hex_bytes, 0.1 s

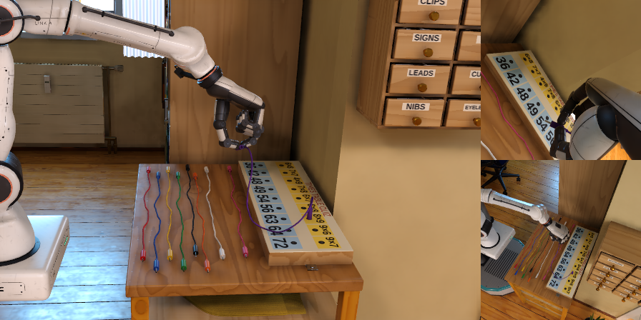R 26 490 1383, 10 97 -21, 91 -1 42, 0, tips 25 54 154, 28 78 157, 9 64 89, -14 61 80, -31 59 72. Base. Camera 1438, 2 35 94, 100 -5 0

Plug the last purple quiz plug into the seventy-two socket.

6F780A85680972D80CFFF800800800800800800800800800800800800800800800800800800
